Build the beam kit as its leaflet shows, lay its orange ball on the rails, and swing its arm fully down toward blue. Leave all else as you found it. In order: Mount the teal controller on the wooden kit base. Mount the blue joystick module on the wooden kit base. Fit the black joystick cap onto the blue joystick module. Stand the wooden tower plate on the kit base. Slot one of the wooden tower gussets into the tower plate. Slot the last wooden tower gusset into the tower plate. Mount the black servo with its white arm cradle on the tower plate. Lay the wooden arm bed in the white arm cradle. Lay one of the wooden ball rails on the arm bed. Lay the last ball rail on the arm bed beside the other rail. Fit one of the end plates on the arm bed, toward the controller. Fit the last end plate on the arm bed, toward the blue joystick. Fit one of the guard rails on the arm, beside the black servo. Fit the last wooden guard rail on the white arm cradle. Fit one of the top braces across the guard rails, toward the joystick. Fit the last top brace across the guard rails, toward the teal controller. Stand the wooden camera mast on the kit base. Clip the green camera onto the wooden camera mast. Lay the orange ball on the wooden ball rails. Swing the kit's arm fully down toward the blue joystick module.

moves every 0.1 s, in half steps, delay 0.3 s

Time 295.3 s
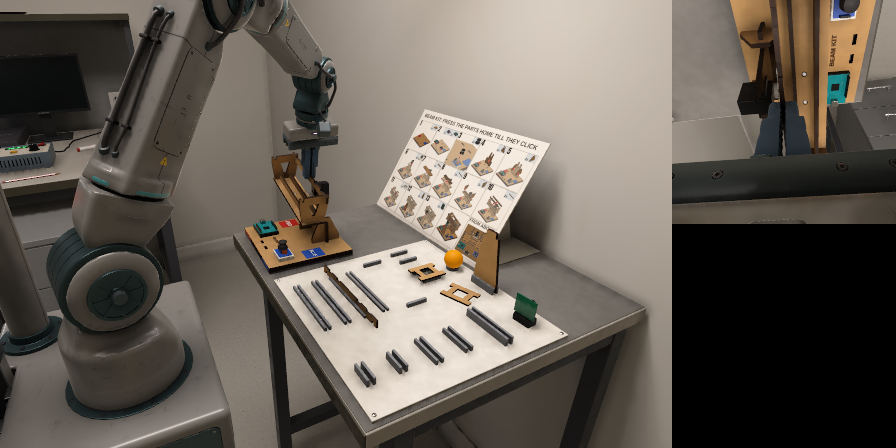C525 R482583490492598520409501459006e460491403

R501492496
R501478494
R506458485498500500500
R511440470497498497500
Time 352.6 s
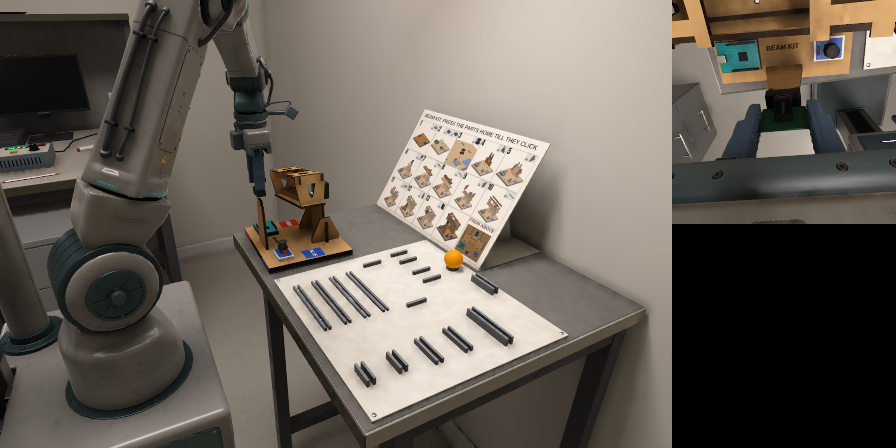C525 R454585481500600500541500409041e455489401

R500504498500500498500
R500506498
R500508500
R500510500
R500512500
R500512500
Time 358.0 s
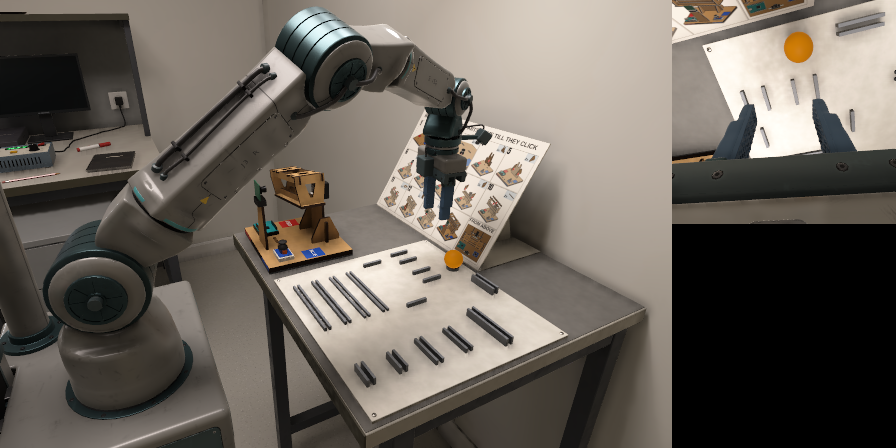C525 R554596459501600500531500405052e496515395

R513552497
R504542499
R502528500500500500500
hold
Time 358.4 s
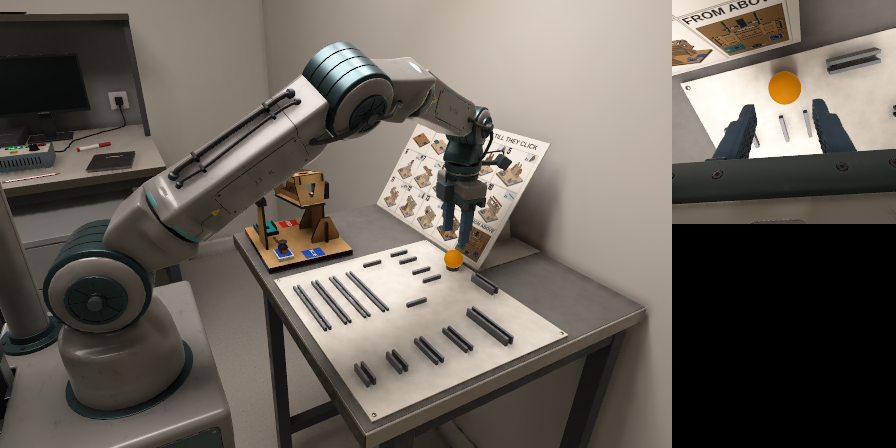C525 R560608457501600500530500404052e502524396

R500504500
hold
hold
R500512500
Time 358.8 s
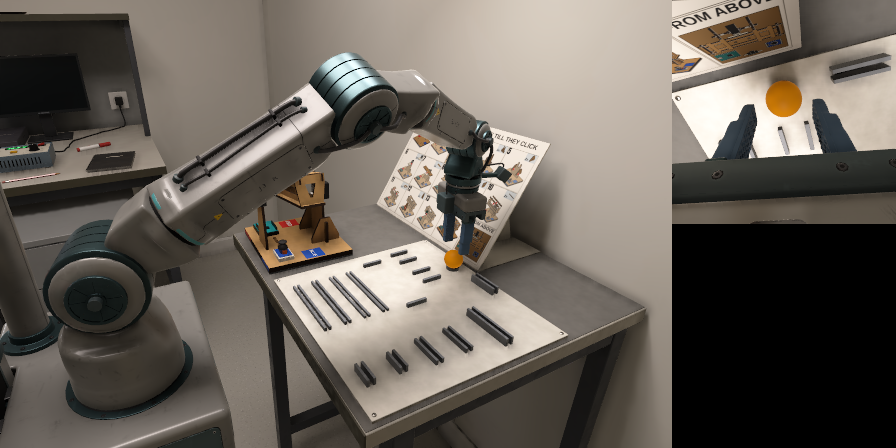C525 R561612457501600500530500404052e503525396

R500526500
R500538500
R500536500
R500530500
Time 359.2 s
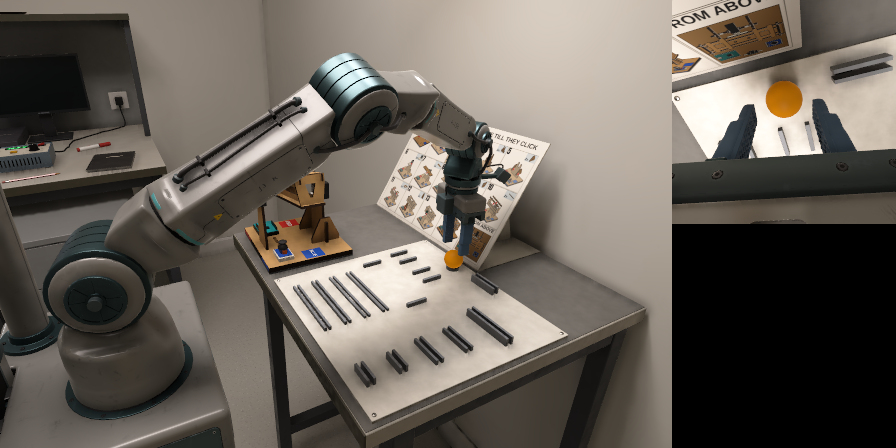C525 R561614457501600500530500404052e503526397

R500522500
hold
hold
hold
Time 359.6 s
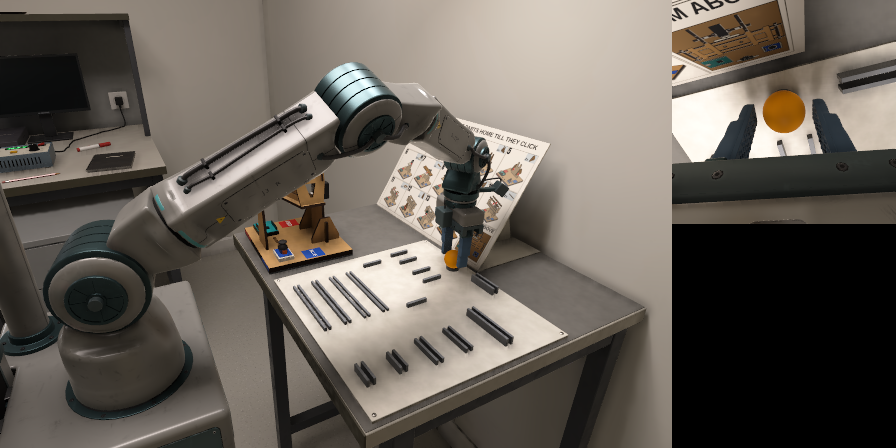C525 R561620457501600500530500404052e504529397

R500500500
hold
R500500500500500500484
hold
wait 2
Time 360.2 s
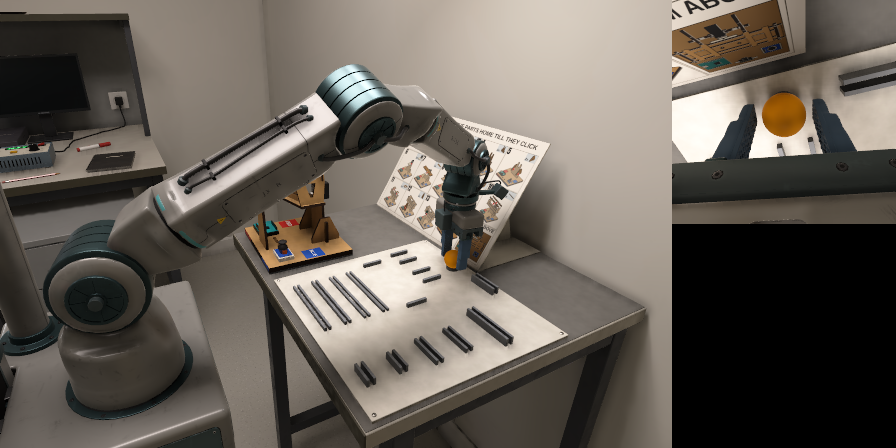C525 R561621457501600500530500404050e504529397

hold
R500500500500500500497
R500490500500500500496
R498474500500500500490
R491450504498498500500
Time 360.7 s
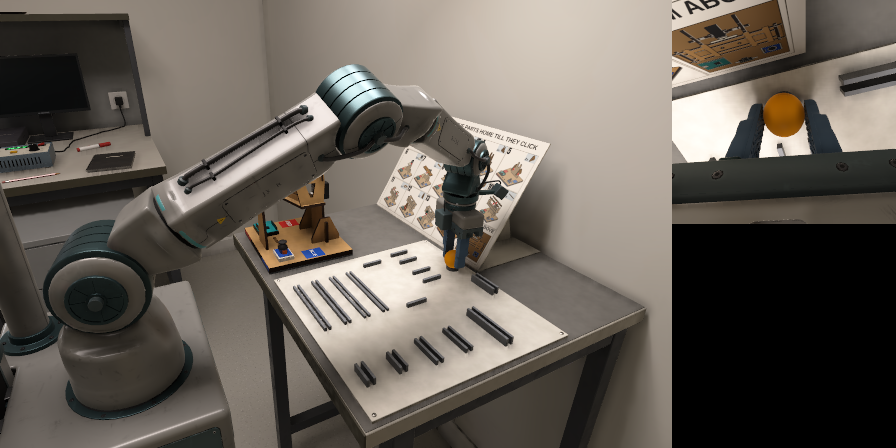C525 R561621457501600500530500404036e504529397

R486456505498498500503
hold
R496498499
hold
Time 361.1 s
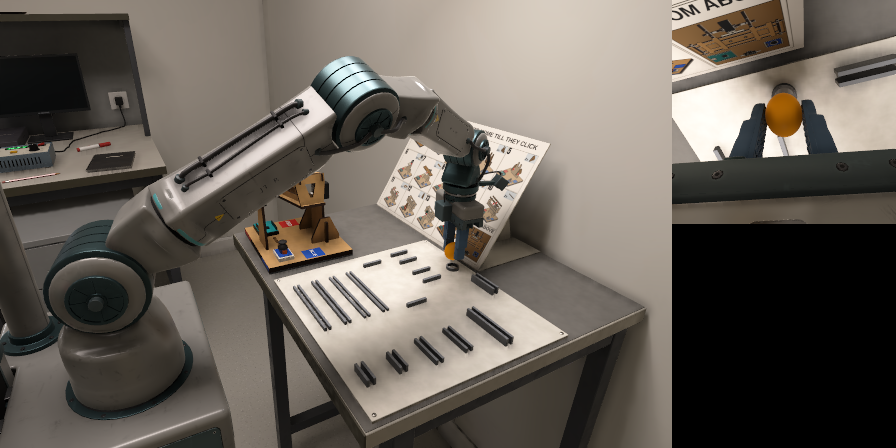C525 R559613458502600500530499405036e502525397

hold
hold
R500490500500500500516
R502482499
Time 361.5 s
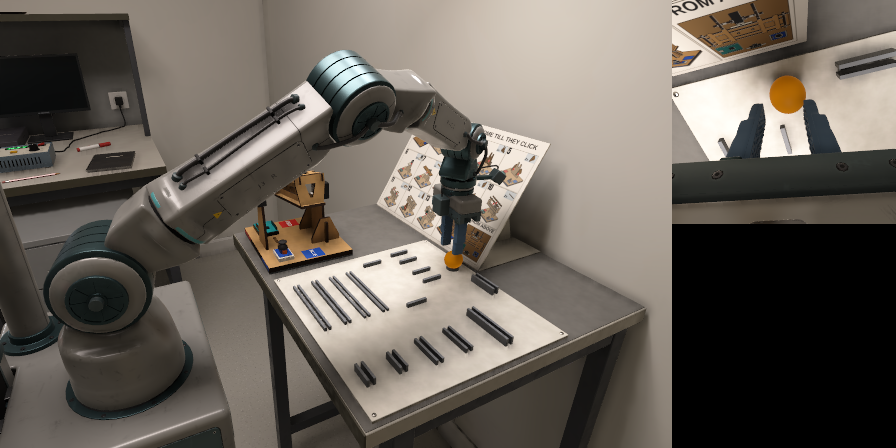C525 R559613458501600500530499405036e502525397

R507480496502500500500
R512490495501502502500
R510502494
R504510499
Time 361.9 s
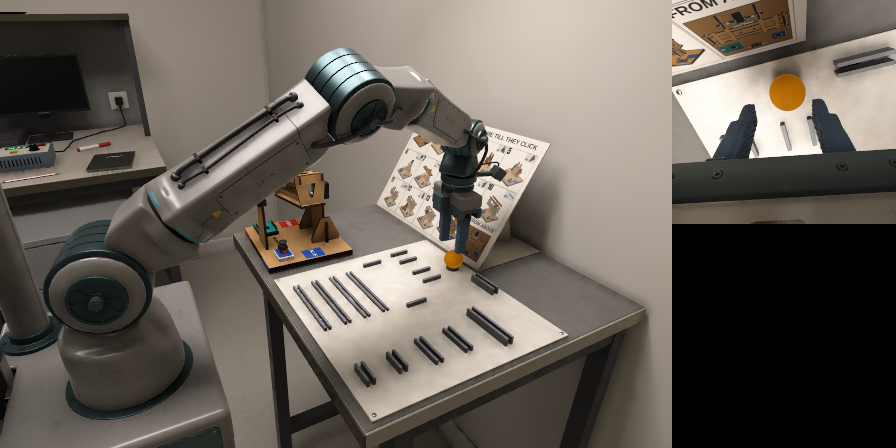C525 R559610458501600500530500405052e502524397

R500510500
hold
hold
hold
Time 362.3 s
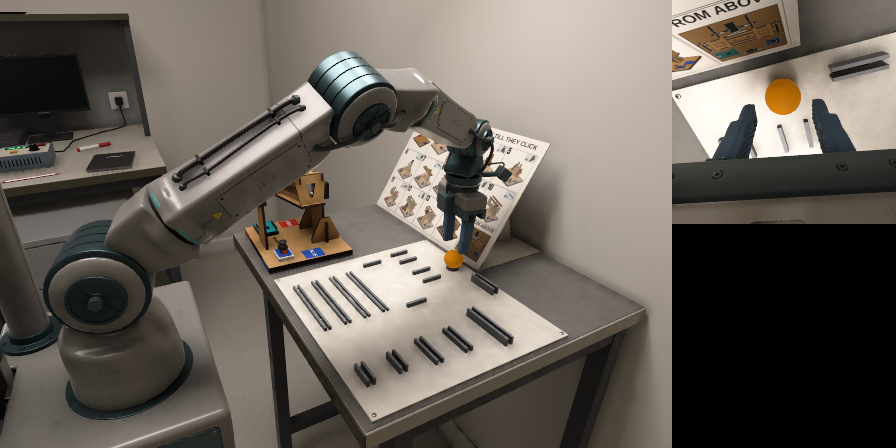C525 R561611457500600500530500404052e502525397

R500512500
R500526500
R500538500
R501538502
R500532500
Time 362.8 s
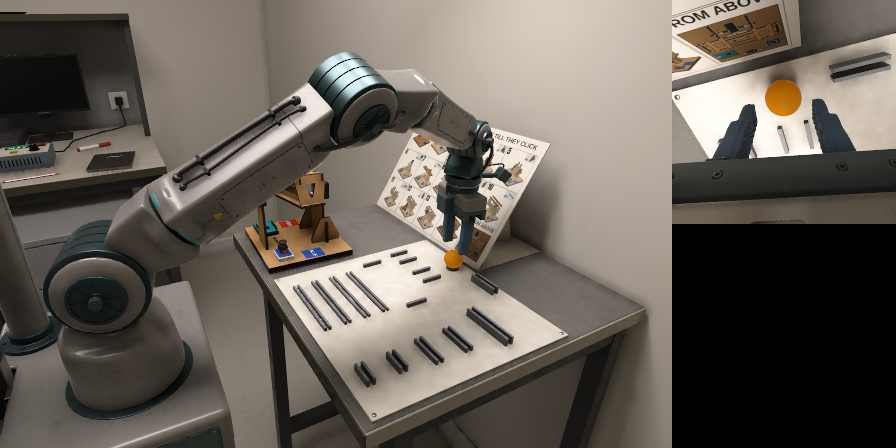C525 R561613457500600500530500404052e503526397

R500522500
R500510498
hold
hold
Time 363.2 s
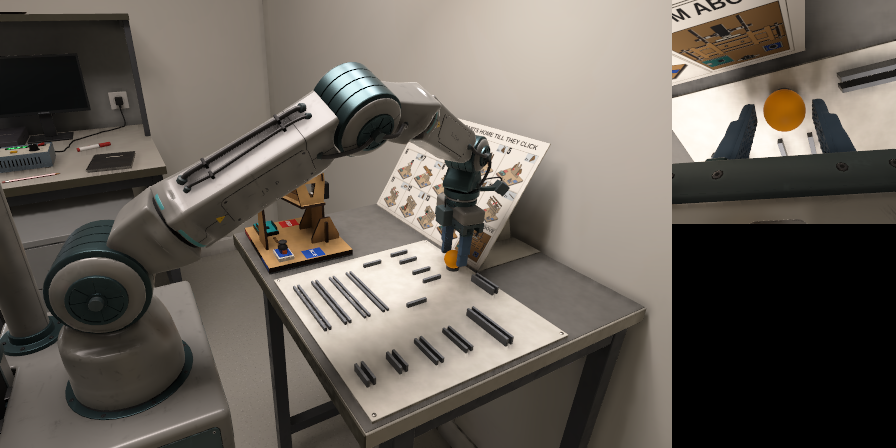C525 R561620457500600500530500404052e504529398

hold
R500500500500500500484
hold
hold
hold
